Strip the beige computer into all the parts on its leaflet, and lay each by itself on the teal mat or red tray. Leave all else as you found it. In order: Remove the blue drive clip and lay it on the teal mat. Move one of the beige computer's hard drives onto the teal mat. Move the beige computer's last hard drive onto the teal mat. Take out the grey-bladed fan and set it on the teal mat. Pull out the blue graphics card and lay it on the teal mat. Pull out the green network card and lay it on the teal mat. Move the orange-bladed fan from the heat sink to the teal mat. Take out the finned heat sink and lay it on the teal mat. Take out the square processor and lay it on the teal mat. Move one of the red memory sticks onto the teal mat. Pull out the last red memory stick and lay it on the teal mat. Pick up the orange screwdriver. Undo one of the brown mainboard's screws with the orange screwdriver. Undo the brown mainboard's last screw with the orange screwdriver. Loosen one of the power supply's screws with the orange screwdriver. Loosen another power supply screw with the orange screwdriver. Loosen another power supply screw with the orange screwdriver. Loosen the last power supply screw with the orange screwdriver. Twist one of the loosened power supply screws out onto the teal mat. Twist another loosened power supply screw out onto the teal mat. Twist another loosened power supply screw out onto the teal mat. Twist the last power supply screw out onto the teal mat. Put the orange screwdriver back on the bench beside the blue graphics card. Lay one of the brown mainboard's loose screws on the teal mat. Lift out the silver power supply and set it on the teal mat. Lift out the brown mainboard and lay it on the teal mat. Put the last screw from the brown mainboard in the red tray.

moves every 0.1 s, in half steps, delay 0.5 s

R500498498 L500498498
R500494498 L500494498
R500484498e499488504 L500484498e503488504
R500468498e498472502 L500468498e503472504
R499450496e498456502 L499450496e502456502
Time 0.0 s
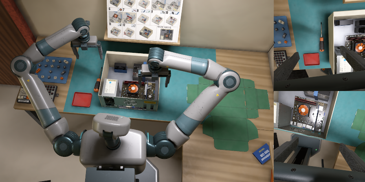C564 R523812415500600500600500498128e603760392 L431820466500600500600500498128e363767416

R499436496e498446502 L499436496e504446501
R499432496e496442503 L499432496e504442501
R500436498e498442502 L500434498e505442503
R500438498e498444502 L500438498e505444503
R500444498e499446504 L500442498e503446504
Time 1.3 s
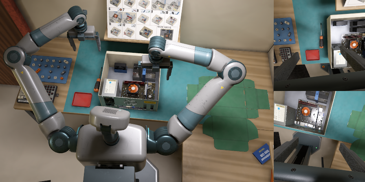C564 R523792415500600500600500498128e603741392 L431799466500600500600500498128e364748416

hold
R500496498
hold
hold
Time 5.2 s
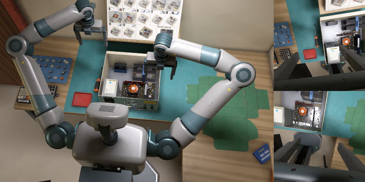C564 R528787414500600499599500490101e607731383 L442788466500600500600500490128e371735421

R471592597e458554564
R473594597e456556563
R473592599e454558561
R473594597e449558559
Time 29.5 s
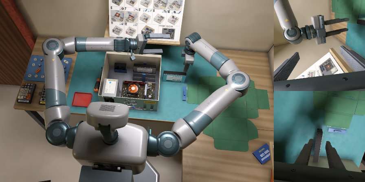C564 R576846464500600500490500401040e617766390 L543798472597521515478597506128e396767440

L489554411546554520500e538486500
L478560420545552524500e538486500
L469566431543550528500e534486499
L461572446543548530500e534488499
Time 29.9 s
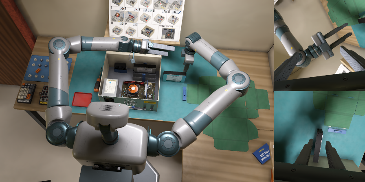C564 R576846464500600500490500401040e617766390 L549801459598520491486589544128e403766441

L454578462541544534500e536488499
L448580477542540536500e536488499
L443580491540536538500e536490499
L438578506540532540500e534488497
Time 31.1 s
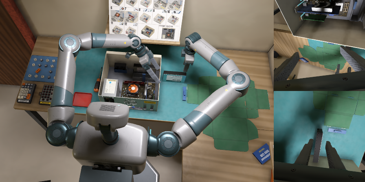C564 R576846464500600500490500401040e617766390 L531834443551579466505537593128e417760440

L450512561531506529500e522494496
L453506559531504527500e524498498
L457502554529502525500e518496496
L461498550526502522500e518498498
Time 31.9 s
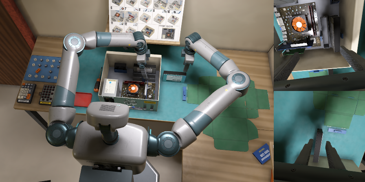C564 R576846464500600500490500401040e617766390 L514844462516599495509503600128e424757439

L484494520511500509500
L487494513
L491496507504500504500
hold
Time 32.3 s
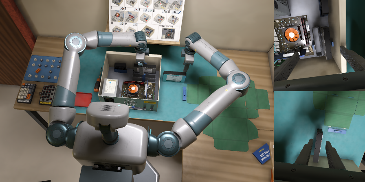C564 R576846464500600500490500401040e617766390 L509843469506600507509492599128e425756439

hold
hold
hold
hold
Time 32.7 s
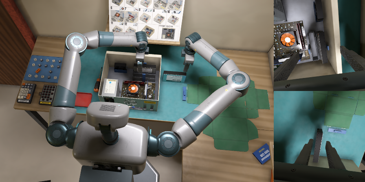C564 R576846464500600500490500401040e617766390 L507843473502599513510487599128e427755439

L498496496
L495496494
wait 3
L498498498500500500460
L498498498500500500460
L498498498500500500460
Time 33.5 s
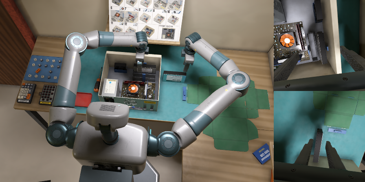C564 R576846464500600500490500401040e617766390 L507842473501599514510486599128e427754438

L498498498500500500460
L498498498500500500460
L498498498500500500478
hold
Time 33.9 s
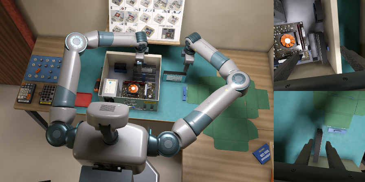C564 R576846464500600500490500401040e617766390 L506842473501599514510486599126e426754438

hold
hold
hold
L499520506
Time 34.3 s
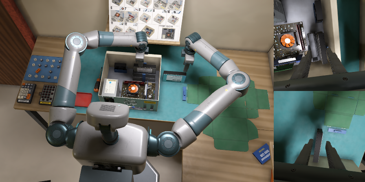C564 R576846464500600500490500401040e617766390 L506842473501599514510486599047e427754438

L499544514
L500566522500500498500
L501574526
L501574526502500498500
L500570522
L500560516
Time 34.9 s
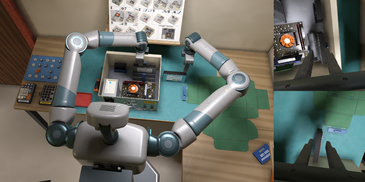C564 R576846464500600500490500401040e617766390 L507844473501599514510486599035e427755438

L501548508
L498542504
L498540500500500500495
L498544498494500501500
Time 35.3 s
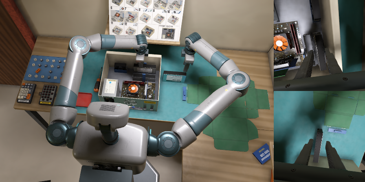C564 R576846464500600500490500401040e617766390 L507855478501599513510487599035e429763440

L498550498488500501500
L498552498484500502500
L498552498484500500500
L498536498
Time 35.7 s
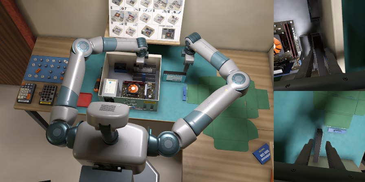C564 R576846464500600500490500401040e617766390 L507864480502599514510486599035e430769441

L498520496494500501500
L498506496498500500500
hold
L498498498
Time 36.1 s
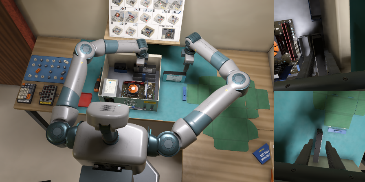C564 R576846464500600500490500401040e617766390 L507872480501600508510492599030e432775441

hold
L498498498500500500470
L498498498
hold
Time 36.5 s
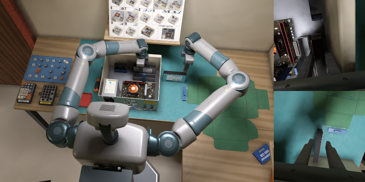C564 R576846464500600500490500401040e617766390 L507875479501600504510496599030e434780441

hold
hold
hold
L496478500
L496460496506500499500
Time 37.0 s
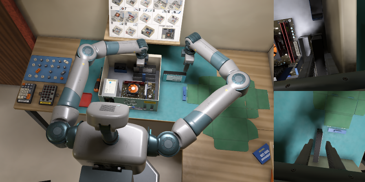C564 R576846463500600500490500401040e617766390 L507876479501600503510497599026e434781441

L497438494512500499500
L497424488518500498500
L496414476516500496500
L493402465510500497500
L493382448
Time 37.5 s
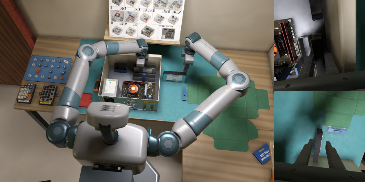C564 R576846464500600500490500401040e617766390 L507875479501600503510497599026e434781441

L489382431502500498500e473416489
L490380423498498500500e476416484
L490376419496494500500e478412480
L490376417496488498500e476412476
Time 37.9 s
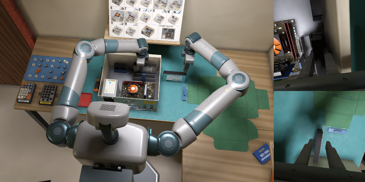C564 R576846464500600500490500401040e617766390 L507868478499600507510493599026e432773441

L488382419496480498500
L481402431498476496500
L471424449498476496500
L442446463498474496500
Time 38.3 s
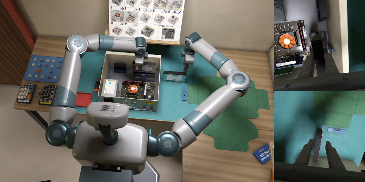C564 R576846463500600500490500401040e617766390 L506850469502599512509488599026e426759440

L409458475496468496500
L378468486496462496500
L359472496496458496500
L352478506496458496500e371488476
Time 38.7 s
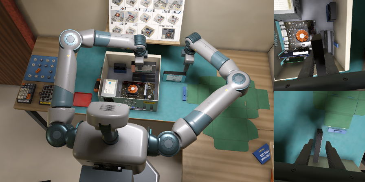C564 R576846464500600500490500401040e617766390 L504832457501599510501490599026e422745436

L351484517496456498500e373494472
L352492528496456498500e378502470
L355498538498456498500e382512469
L358504548498456498500e391520470
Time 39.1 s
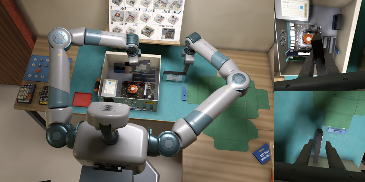C564 R576846464500600500490500401040e617766390 L493825453502600509485491598026e409739433

L361508558498456496500e403526473
L366514567498456498500e413532476
L370520573498456498500e428536481
L375526580498456498500e443538488
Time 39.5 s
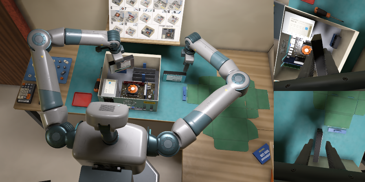C564 R576846464500600500490500401040e617766390 L470823455501600507462494592026e389737429

L382528586498456498500e457540494
L389534593498456498500e472540501
L395538597498456498500
L401544602500456500500
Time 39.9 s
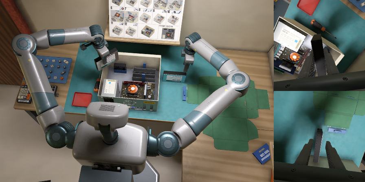C564 R576846464500600500490500401040e617766390 L448824464501600505441496580026e372740424

L408546605500456500500
L416554609500456500500
L422558610500456500500
L430566611500458500500
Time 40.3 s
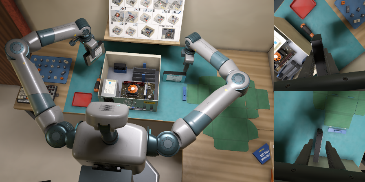C564 R576846464500600500490500401040e617766390 L429829477501600503423499564026e363746422

L438572608500458500500
L449582597500460500500
L460592582500464502500
L475608555502474502500
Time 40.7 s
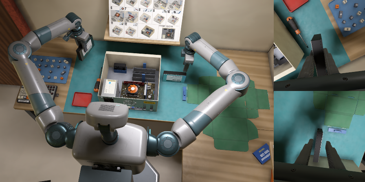C564 R576846464500600500490500401040e617766390 L414837494501600501410500543026e363754425

L489616529502486502500
L497606510
L502586502
L504560498
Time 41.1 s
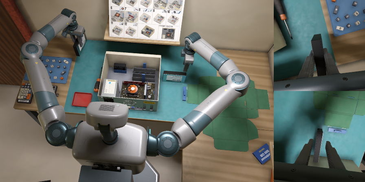C564 R576846464500600500490500401040e617766390 L404849512501600499402501521026e372766433

L504540498
L504522498
hold
hold
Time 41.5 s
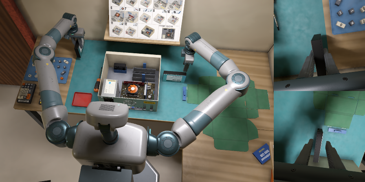C564 R576846464500600500490500401040e617766389 L400867519500600499400501510026e381779437

hold
hold
L500496498500500500500
hold
